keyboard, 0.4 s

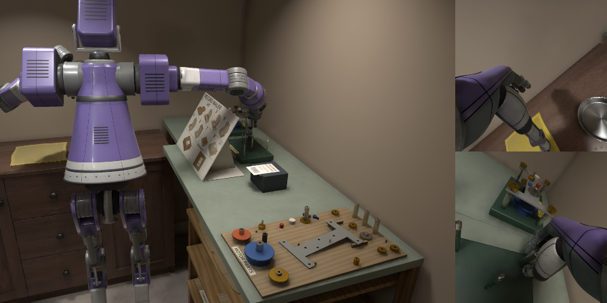R 140 664 1795, 0 100 3, -5 -3 100, 19, tips 14 30 124, 25 64 126, 6 63 125, -10 42 58. L -716 481 1761, 0 100 0, 22 0 -98, 96, tips 15 12 123, 21 -106 124, 4 -106 125, -13 -107 122. Base. Camera 725, 2 39 92, 100 -4 0

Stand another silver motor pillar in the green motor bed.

R> r10 z3 thumb 1 2 0 index -1 0 -1 middle 0 1 0 ring 0 -1 4
